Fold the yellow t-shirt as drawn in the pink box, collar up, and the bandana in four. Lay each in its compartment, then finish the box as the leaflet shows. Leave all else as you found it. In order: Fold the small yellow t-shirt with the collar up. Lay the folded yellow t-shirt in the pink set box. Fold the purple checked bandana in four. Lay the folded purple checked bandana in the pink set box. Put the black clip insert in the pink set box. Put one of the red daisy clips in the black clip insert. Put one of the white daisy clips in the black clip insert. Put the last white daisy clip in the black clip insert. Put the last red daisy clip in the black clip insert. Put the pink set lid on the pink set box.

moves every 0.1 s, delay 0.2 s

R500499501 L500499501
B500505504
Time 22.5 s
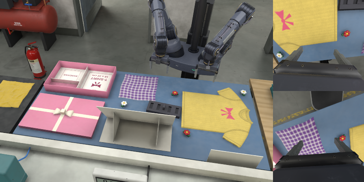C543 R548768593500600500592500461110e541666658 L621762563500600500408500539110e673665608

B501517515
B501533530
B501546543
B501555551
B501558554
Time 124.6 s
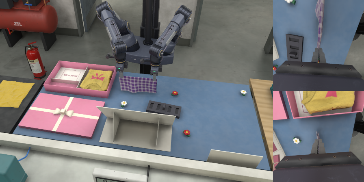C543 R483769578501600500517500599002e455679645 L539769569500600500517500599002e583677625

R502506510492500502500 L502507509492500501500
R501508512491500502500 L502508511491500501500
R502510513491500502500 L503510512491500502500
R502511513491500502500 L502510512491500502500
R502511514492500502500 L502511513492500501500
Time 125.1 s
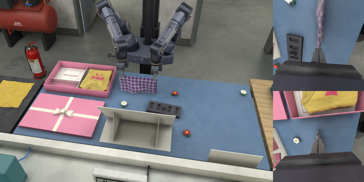C543 R483772582498599489517511598002e455676649 L539772572498599490517511598002e584674628

R502510515493500501500 L502510514493500501500
R502510514494500501500 L503511514493500501500
R502510514494500501500 L503510514494500501500
R502511515494500501500 L503511515494500501500
R502510515495500501500 L503510514495500501500
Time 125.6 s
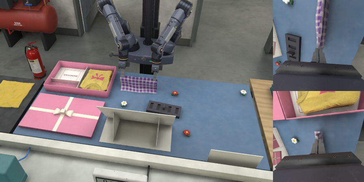C543 R485778588496597477516524596002e456672655 L540778579496597476517524596002e585670634

R502510514495500501500 L503510514495500501500
R502511514495500501500 L503511514495500500500
R502511514496500501500 L503511514496500500500
R502512514496501501500 L503512513496500500500
R502512513496501501500 L503512513496500501500
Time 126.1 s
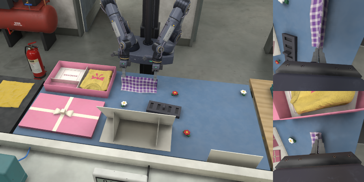C543 R486784595495594468516533593002e461669657 L541784586494594468516533593002e581668638

R502512513497500501500 L503511513496500501500
R502511513497500501500 L503511513496500500500
R502511513497500501500 L502513513497500500500e447500517
R501510512497500501500 L502514513
R501509510 L502509511499499500500
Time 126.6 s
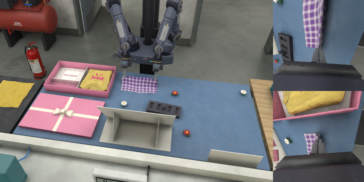C543 R487790602494592462516539591002e469668657 L543790592493592462516539591002e570666642

R501508509498500500500 L502506509497499500500
R501509510498500501500 L503506508
R502510511498500501500 L503508508497500500500
R502509509498501500500 L503509508498500500500
R502507507498501500500 L502507507498500500500
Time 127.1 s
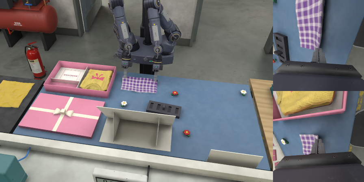C543 R487795607493591459515542589002e475669654 L543795597493591459516542590002e535673657

L501503504
L501501502
hold
L501500501
R500500501500500500510 L501500501500500500510
R500500501500500500505 L501500501500500500505
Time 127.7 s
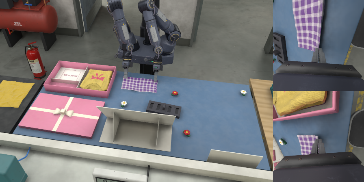C543 R488798609492590457516544589002e473671650 L544798599492590457516543589002e525679660

R500499501500499500508 L501499501500500500508
hold
R501499501500500500510 L501499501500500500511
hold
R501499501500500500506 L501499501500499500504
hold
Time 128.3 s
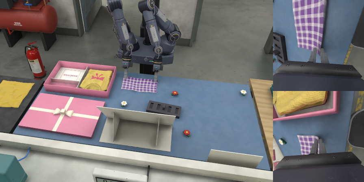C543 R488798609493590457515543589012e472671650 L544798599492590457516543589014e525679660

R501498503 L500498503
R502492508 L501492508
R502484512500500500503 L502484513500500500503
R502480510501499501500 L502481512501499500500
R501482504503498501500 L501484507504498500500
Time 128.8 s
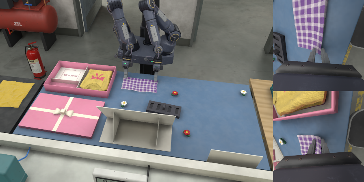C543 R488797610493590457515543589018e473670652 L544797600493590457515543589018e527677661

R500487498504497501500 L499493503506497500500
R501491496505496501500 L499493499506496501500e589483457
R501494496505495501500 L499490497504496501500e577493466
R500493496505495501500 L499488497504496501500e558498479
R499493496507495501503 L498491499506495501503e536502486
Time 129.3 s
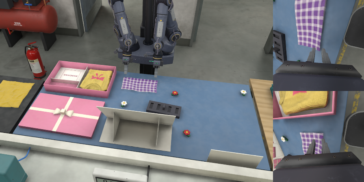C543 R489789612493592462511539591021e473665662 L544791604494593463511537592021e559664653

R499492493510492501500 L496492500510491501500
R500492490512488501504 L494492500512488501504
R501494489512486501500 L493494500511488502500
R502497490510487501505 L493497500507488502500
R503499490507487501500 L493499500504488502500
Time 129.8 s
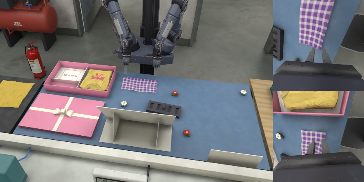C543 R488785608495597474499526597021e463667661 L543786602497597475498525597025e580664644

R503500490506487501500 L492500501503487502500
R503500489506487501500 L491500501502487502500
R504500488505487500500 L491500500502487502503
R505500488505486500500 L490500500502486502500
R505500488505486500503 L490500500502486502504
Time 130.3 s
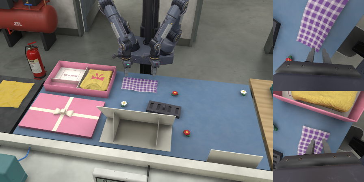C543 R490785602498599488476511596026e457672654 L539785602498599483476516596025e578665642

R506500488504486500500 L489500501502486502500
R507500488504486500504 L489500501501485502500
R508499488504485500500 L488500501501485502500
R508500488504485500505 L488500501501485502500
R509500488503485500500 L488500501502485502500
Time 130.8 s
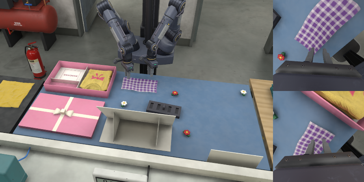C543 R492785595500600496453503588026e456678647 L533785602498599486452511587029e573666641

R510500488503485499500 L489500501501485502503
R510500488503485499500 L489500501501485502500
R510501489503485499500 L488500502501485502500
R510501490502485499500 L489500502501485502500
R510500491502485499500 L489500502500485502500
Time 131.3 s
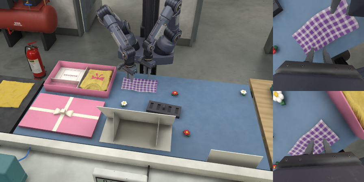C543 R497785589501600503431498572031e456684639 L527786602498599488430508571029e567667641

R510500492502485499500 L490501502500485502500
R511501492502485498500 L491501502500485502500
R512502492502485498500 L492502502500486502500
R512503493502485498500 L492503502500486502500
R513505494501486498500 L492505502501486502500
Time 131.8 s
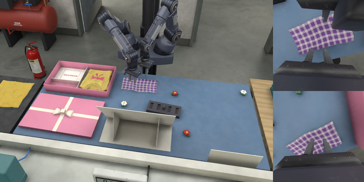C543 R502786584502600508414497551031e458690633 L522786602498599488414505550032e561668642

R513506495501486499500 L493506502501486502500
R514508495501486499500 L493508503500486501500
R513507495501487498500 L494507502500488501500
R510506497500490498500 L495506502500490501500
R507504498500493499500 L497504501500493501500
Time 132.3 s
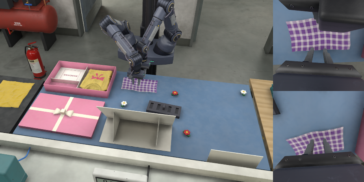C543 R509789580502599511404499527031e461696627 L518789603498599489404502527032e555669642

R504502500
R502500500500499500500 L500500501500499501500
hold
R500499501
hold
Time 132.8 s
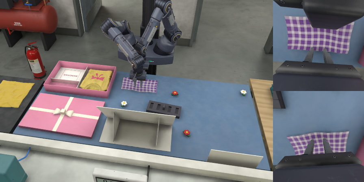C543 R512791579502599512401500517031e463699625 L516791603498599489401500517032e552670642

hold
hold
R500499501
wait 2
R501505502 L500505500
R502510503500500500503 L500510500499500500500
R502513503501500500500 L500513500
R502512503 L501512501498500500500
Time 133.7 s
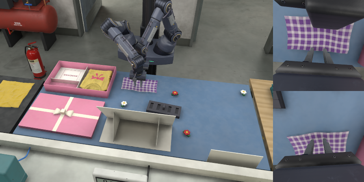C543 R512792579502599512401500517031e463699625 L516792603498599489401500517032e552670642

R502513503 L501512500
R502511503 L500511500
R501507502
L500502501
hold
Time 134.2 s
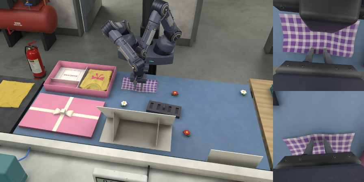C543 R513798580502599513401500517034e464703623 L516798603498599487401500517032e547674640

R501499501
hold
hold
hold
R501500500
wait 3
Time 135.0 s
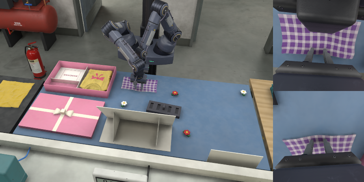C543 R513799580502599513401500517034e464703623 L516799603498599487401500517032e546674640

hold
R501501501 L501501500
R501502501 L501502500
R501503501 L500503500
R500503501 L500502501
R500503502 L500502501
R500503502501500500492 L501502501499501500495
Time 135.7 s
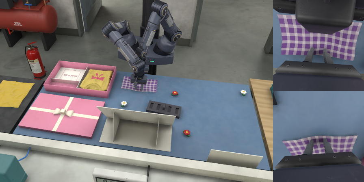C543 R513800580502599513401500517034e465704622 L516800603498599487401500517032e546674639

L500503500
L500503500500500500500
R500503501500500500500 L500501500
hold
R500502502
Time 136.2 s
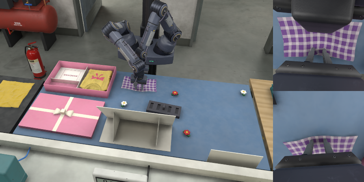C543 R513800580502599513401500517034e465704622 L516801603498599486402500517027e545675639

L501502500
R500502501
L501501501
hold
R500502501500500500496 L501502501500500500495
hold
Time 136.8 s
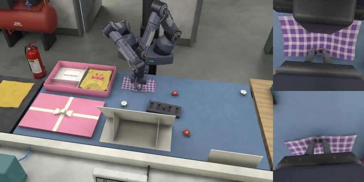C543 R513800580502599513401500517027e465704622 L516801603498599486401500517027e545675639

hold
hold
R500502501500500500494 L500501500500500500494
hold
L500502501
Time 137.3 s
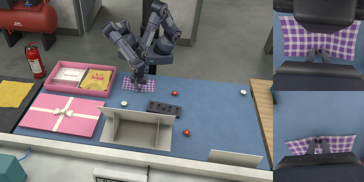C543 R513800580502599513401500517018e465704622 L516801603498599486401500517018e546675639

hold
R500503501500500500495 L501502501499500500495
hold
R499502502 L501502501500500500500
hold
R500502501501500500494 L500502501500500500494
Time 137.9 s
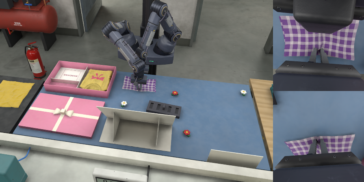C543 R513800580502599513401500517013e465704622 L516801603498599486401500517013e545675639

R500502501501500500494 L500502501500500500494
R500503501500500500495
hold
R500502501
hold
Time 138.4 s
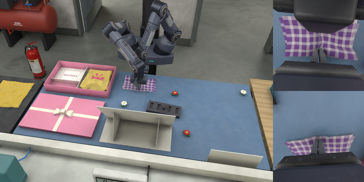C543 R513800580503599513401500517002e464704622 L516801603498599486401500517005e545675639

hold
hold
L500501501
hold
L500502501
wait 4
R500503502
hold
R500502501
hold
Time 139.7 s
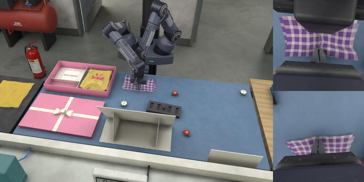C543 R513800580502599513401500517002e464704622 L516801603498599486401500517004e545675639

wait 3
R500503502
hold
R500502501
hold
hold
R500503502
hold
R500502501
hold
hold
R500503502
hold
hold
R500502501
hold
hold
R500503502
hold
hold
R500502501
hold
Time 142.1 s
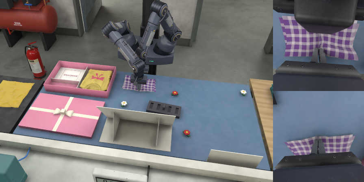C543 R513800580502599513401500517002e464704622 L516801603498599486401500517004e545675639

hold
hold
R500503502
hold
hold
R500502501
hold
hold
hold
R500503502
hold
hold
R500499501
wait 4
R500500500500500500510
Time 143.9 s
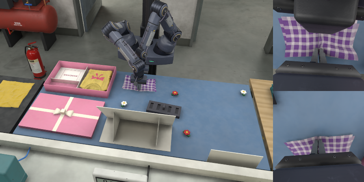C543 R513800580503599513401500517002e464704622 L516801603498599486401500517004e546675639

R500500500500500500505
R500500501500500500511
hold
hold
hold
hold
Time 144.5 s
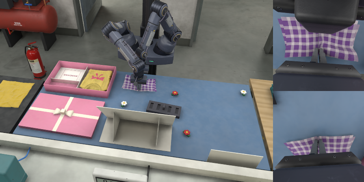C543 R513800580503599513401500517004e464704622 L516801603498599486401500517004e545675639

hold
R501500501499500500508
hold
R500500501500500500506
hold
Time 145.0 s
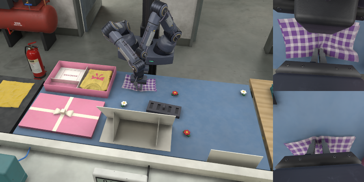C543 R513800580503599513401500517021e464704622 L516801603498599486401500517004e545675639

R500500501500500500504
hold
R500500500500500500503
hold
hold
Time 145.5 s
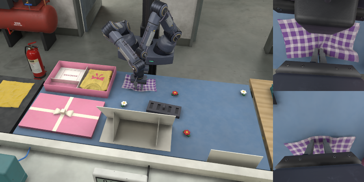C543 R513800580503599513401500517034e464704622 L516801603498599486401500517004e545675639

R500500501
R500499502501501500500
R500495503
R500491503502500500500
R501492505502500500500 L500502501498500500500
R501497507503500500500 L500502500496500501500
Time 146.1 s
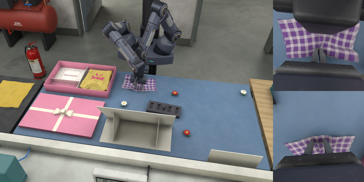C543 R513799581503599514402500518034e464704622 L516801603498599486401500517004e545675639

R501502508 L500502501496500501500
R501503507502500500500 L500502501496500501500
R501502505
hold
hold
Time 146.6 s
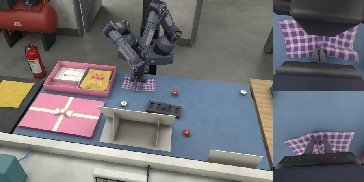C543 R513799584503598518402500517034e464703623 L516800603497598481401500517004e543674642

hold
R500500501
R500501501
R500503501
R500503501
R500503502
R500503502500500500496
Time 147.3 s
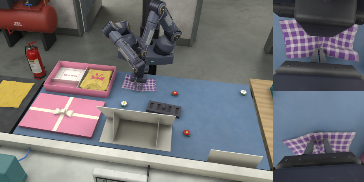C543 R513800584503598518402499517034e464704622 L516800603497598481401500517004e543674643

R500503502500500500493
R500504501
R500503501
R500503501500500500497
R500502501500500500495
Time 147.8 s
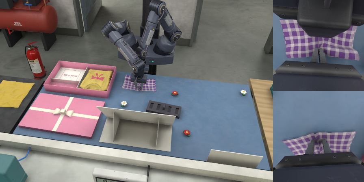C543 R513800584503598518402500517027e464704622 L516800603497598481401500517004e543674643

R500502501500500500490
R500502501500500500495
R500502501500500500504
hold
R500502502501500501495
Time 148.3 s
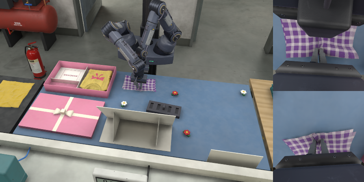C543 R514800584503598518402500517016e464704622 L516800603497598481401500517004e543674642

hold
R500502501500500500492
hold
hold
hold
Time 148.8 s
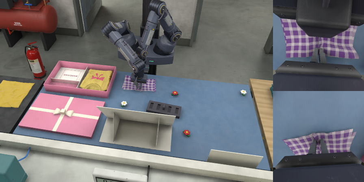C543 R514800584503598518402500517012e464704622 L516800603497598481401500517004e543674642

R499503502500500500488
hold
R499502501
hold
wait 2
R500499501
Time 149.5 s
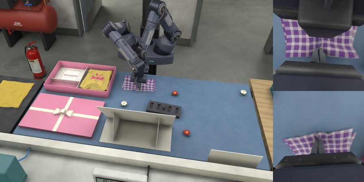C543 R513800584503598518402500517002e464704622 L516800603497598481401500517004e543674642

hold
hold
hold
R500500500500500500510
R500500500500500500505
R500500501500500500511
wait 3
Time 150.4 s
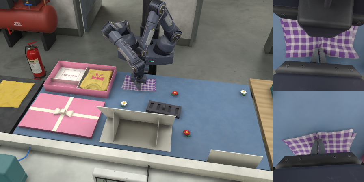C543 R513800584503598518402500517010e464704622 L516800603497598481401500517004e543674643

R501500500500500500508
hold
R501500501500500500506
R500500501
R500500501499500500505
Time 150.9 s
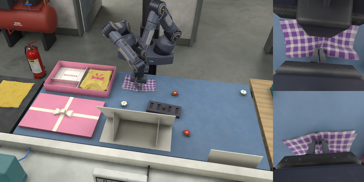C543 R514800584503598518402500517026e464704622 L516800603497598481401500517004e543674643

hold
R500500501500500500504
hold
hold
R500501501
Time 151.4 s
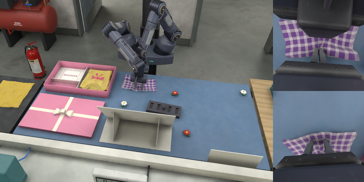C543 R514800584503598518402500517035e464704622 L516800603497598481401500517004e543674643

hold
R499497501500500501500
R499493500500500501503
R499488499499500501500
R500487499498500500500
R500487499498500500500 L500501501499500500500
R500489499498500500503 L500500501498500501500
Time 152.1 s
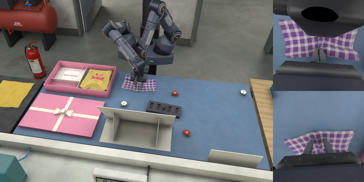C543 R513797584502599517402499517038e464702623 L516800603497598481401500517004e543674643

R500491499 L500497501496500501500
R500491499498500501503 L501493501494500501500
R500491499498500501500 L500490501493500501495
R500492499498500501504 L500488501492500502500
R500494499498500500500 L500487501491500502500
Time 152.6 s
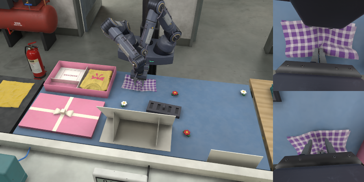C543 R513792583502599514402499517044e463699625 L516799603496597475402500517003e541673646

R500494499498500500500 L501487501491500501500
R500495499 L501488501492500501500
R500497499499500500500 L500490501494500501500
L500494501
R500499501499500500503
